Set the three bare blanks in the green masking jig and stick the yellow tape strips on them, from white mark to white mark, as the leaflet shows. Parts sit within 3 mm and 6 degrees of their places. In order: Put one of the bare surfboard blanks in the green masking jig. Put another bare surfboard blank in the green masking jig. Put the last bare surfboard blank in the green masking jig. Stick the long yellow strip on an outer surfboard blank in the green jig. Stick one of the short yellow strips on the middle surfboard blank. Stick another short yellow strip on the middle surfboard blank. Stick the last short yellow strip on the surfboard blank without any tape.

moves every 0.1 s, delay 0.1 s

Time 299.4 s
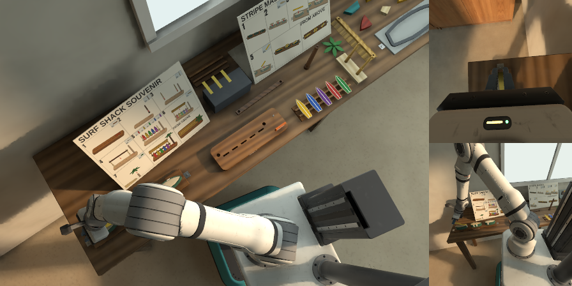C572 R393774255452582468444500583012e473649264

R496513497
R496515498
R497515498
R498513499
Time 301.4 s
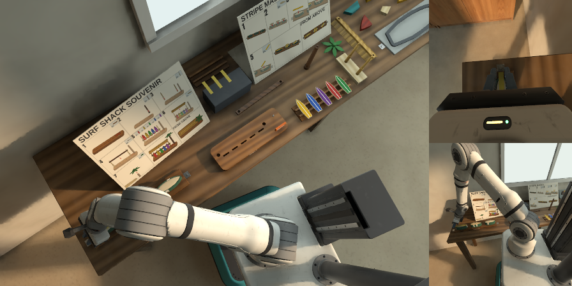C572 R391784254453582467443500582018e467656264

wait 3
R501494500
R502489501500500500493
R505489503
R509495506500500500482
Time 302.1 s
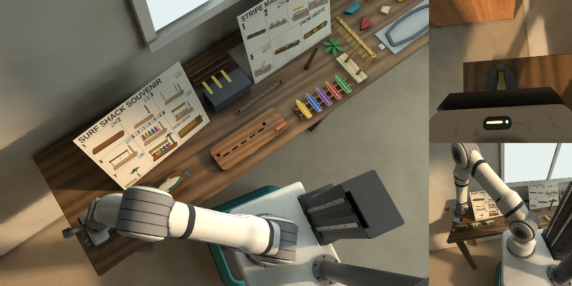C572 R391781254453582467443500582018e468654264

R511500507
R511502507
R508504505
R505506504
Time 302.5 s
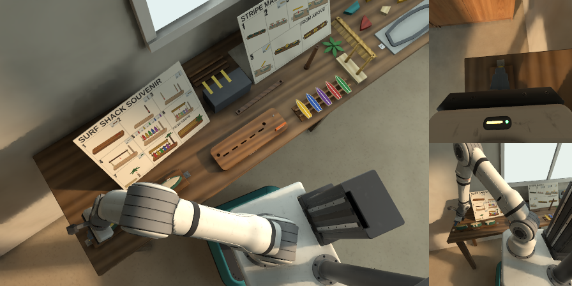C572 R395781256453582468443500582000e470653266

R503506502
R501504501
hold
R500501500
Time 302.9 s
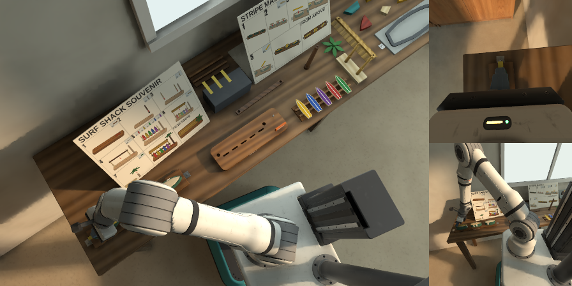C572 R396783257453582467443500582000e469654267

hold
hold
R502497501
R505494503
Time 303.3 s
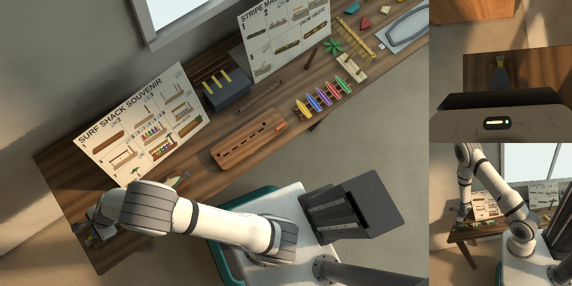C572 R396783257453582467443500582000e469654267

R510493508
R515497510
R512503508
R506506504
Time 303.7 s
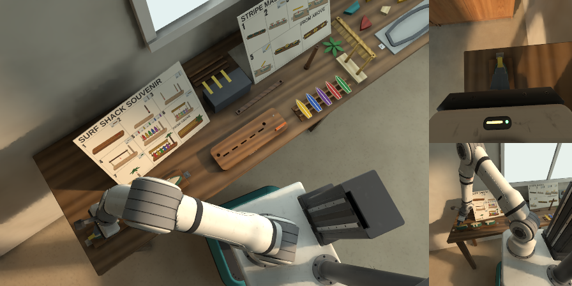C572 R400781260453582467443500582000e472651268

R501506501
R500504500
hold
hold
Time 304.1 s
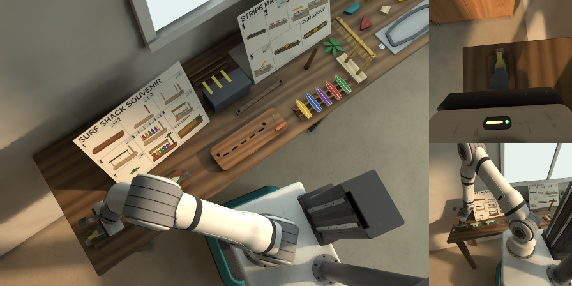C572 R401783261453582467443500582000e471652269

R501498500
R503495502
R507494505
R511497507
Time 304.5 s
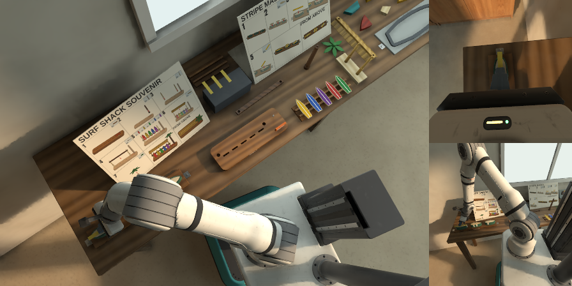C572 R402782261453582467443500582000e472652269

R508502506
R504505503
R501505501
R500503500
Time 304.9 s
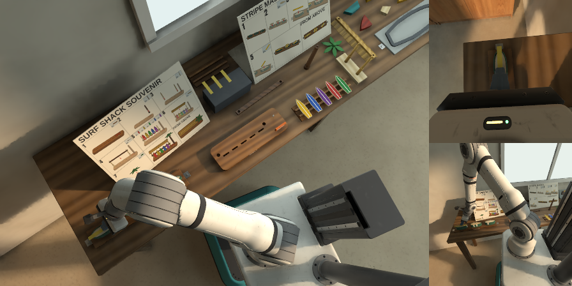C572 R405782263453582467443500582000e473651271

hold
hold
R501498500
R503495501
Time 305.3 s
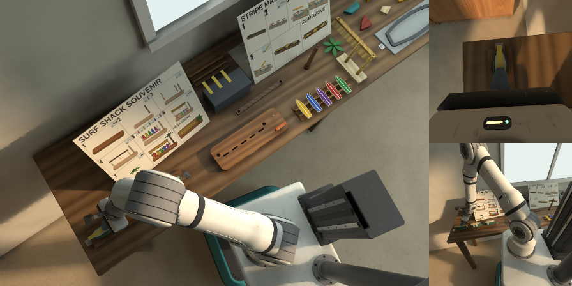C572 R405783263453582467443500582000e473651271

R507494505
R510497508
R509502506
R505506503
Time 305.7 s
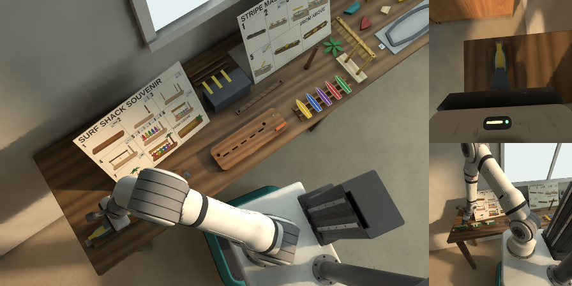C572 R407781265453582467443500582000e475650272

R502505501
R500503501
R500501500
R500501500
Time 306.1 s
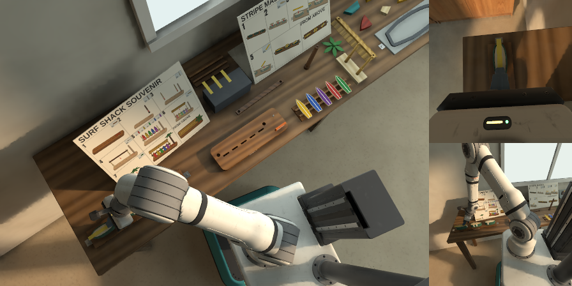C572 R409783266453582467443500582000e474650273

hold
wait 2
R500494500
R502487502
R508480511500504499500
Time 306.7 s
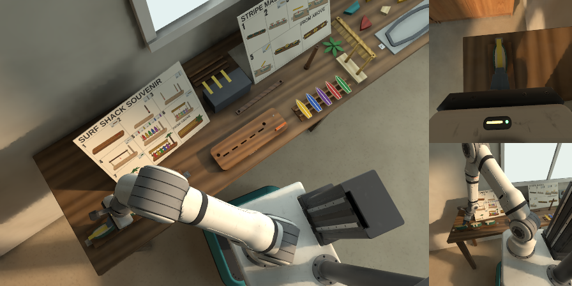C572 R409782266453582467443500582000e475650273

R517478523500508499500
R527481535499513498500
R533485543499516498514
R536489547499517497508
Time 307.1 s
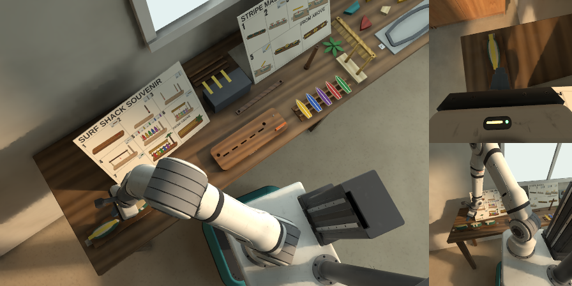C572 R417774276450583473455502589000e484643274

R537490548500517498500
R537492548500517498500
R538492548500517498500
R538493548499517498500
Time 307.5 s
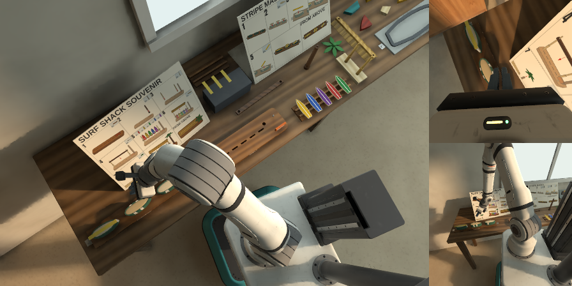C572 R432770296447584485477503597006e495638281

R538493548499517498504
R538494548500517498500
R538494548500517499500
R539494547500518499500
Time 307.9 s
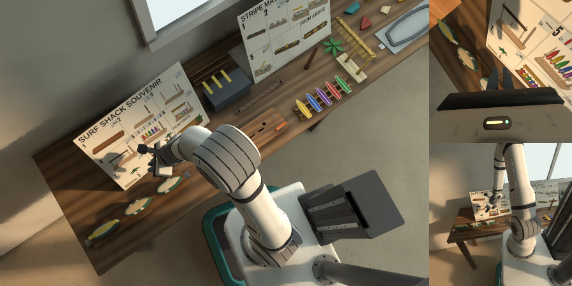C572 R447767315447585497501505600010e506634286

R540494547500518499500
R540494547500517499500
R540494547500517499504
R540494548501517499500
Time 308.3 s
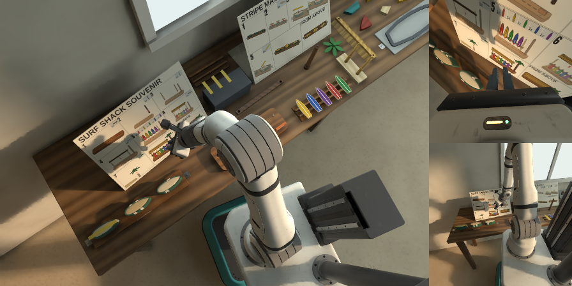C572 R463764334448585509525506597014e516633290

R540495547501517499500
R540495547500517500500
R540495547500518500500
R540496548500518500500
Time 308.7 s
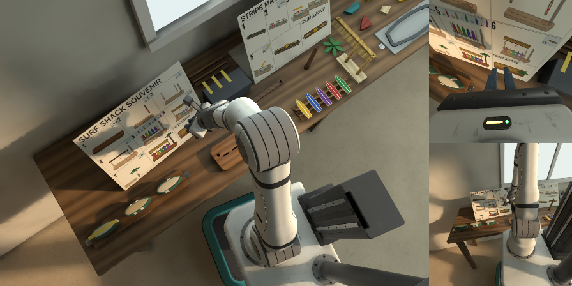C572 R480762353452585520547506588014e524633294

R539497549501518500507
R535500552501519500500
R529503553500519500500
R518506549500517500500
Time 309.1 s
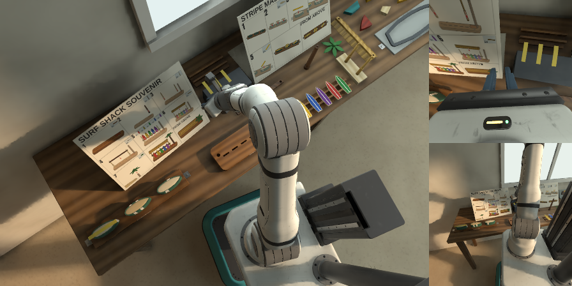C572 R495762373458585533568506573021e530635300

R508508543500515500500
R500507530500511501500
R496505519500507501500
R496503510500504500500
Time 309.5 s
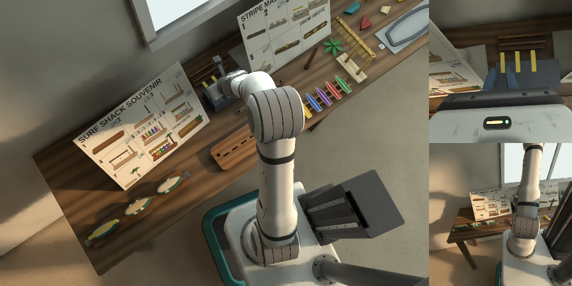C572 R498765388464585539580507559021e530640309

R496502507
R498501503500501500500
hold
hold
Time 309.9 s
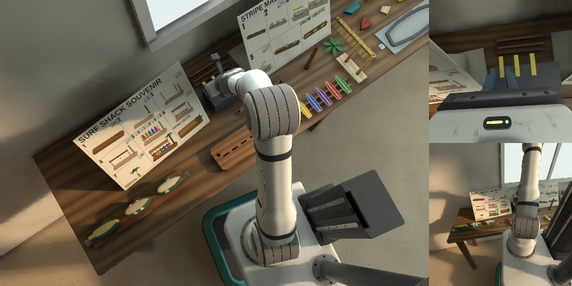C572 R497766391465585540582507557021e529642311

hold
hold
R497503504
R494507508
R490512514
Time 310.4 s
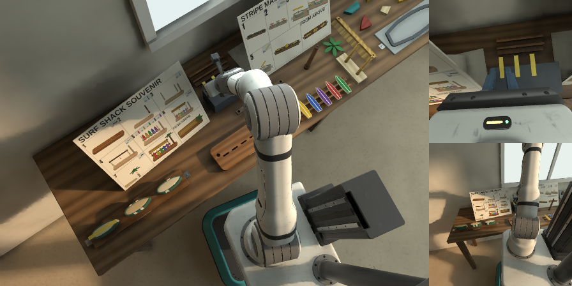C572 R497766392465585540582507557021e529642312

R487515518
R487517519
R489517516
R494513509
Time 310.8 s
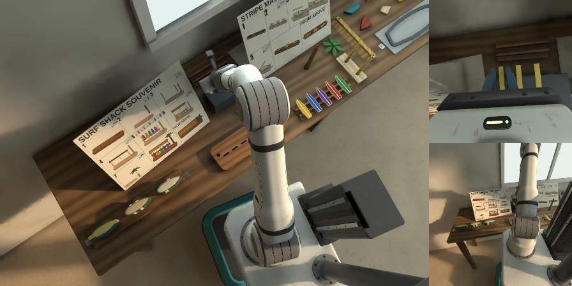C572 R492773398465585540582507557021e526648318

R498509503
R500505501
R500503500
hold
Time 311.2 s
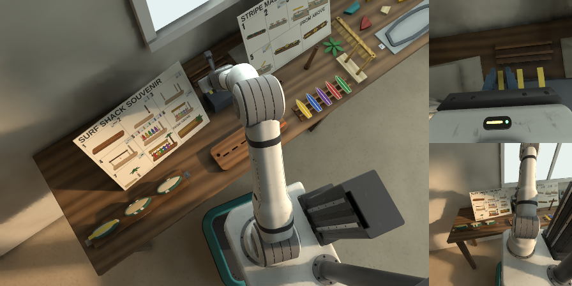C572 R491776400465585540582507557021e524652322

hold
R500500500
R500500500500500500488
hold
hold
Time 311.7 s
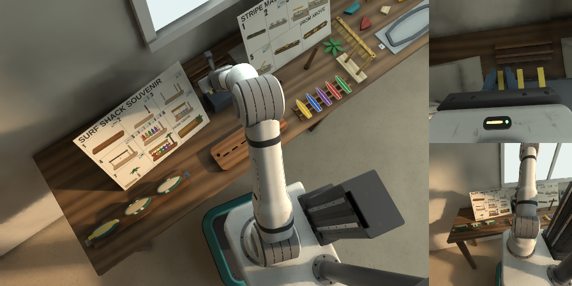C572 R491776400465585540582507557021e524652322

hold
hold
hold
hold
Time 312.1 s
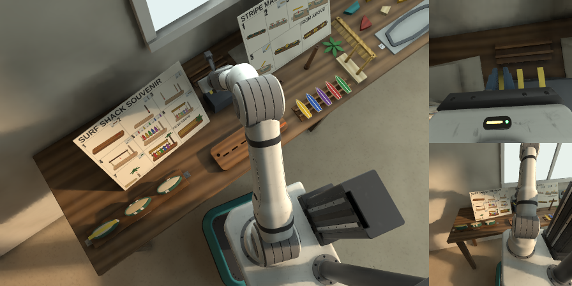C572 R491776400465585540582507557012e524652322

hold
R501494499
R502487497500501500500
R503479493500505499500
R505476489500509499500
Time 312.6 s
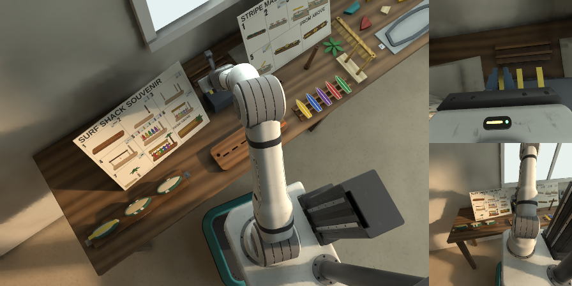C572 R491774399465585540582507556012e525650320

R506481484500512498500
R507488481500515498500
R507492481500517498500
R507493481500517499500
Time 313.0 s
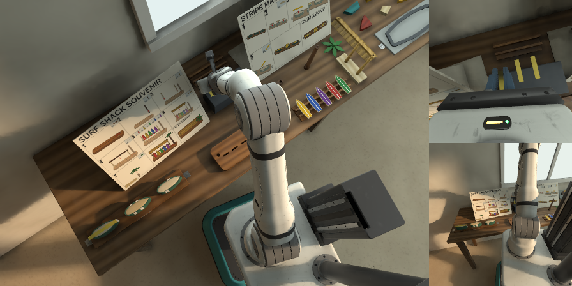C572 R493766394474585545590505543012e524643311

R506494480500517499500
R505495480500516499500
R504496480500516498500
R503496481500515499500
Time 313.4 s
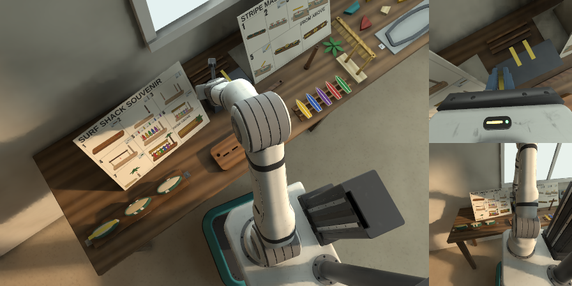C572 R496764386486586550598504520012e522638304

R501497481500515499500
R499498481500515500500
R496499480500516500500
R494500479500517500500
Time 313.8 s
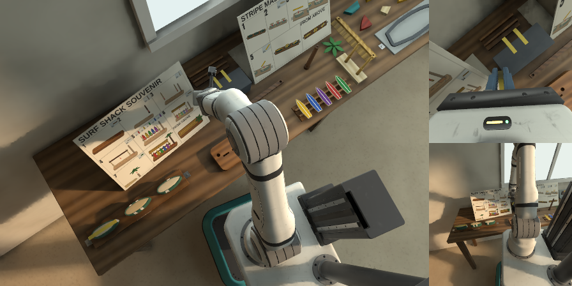C572 R496762378498586552600503499012e520636298

R491501477500518500500
R489502474500519500500
R486503473500520501500
R484504472500521501500
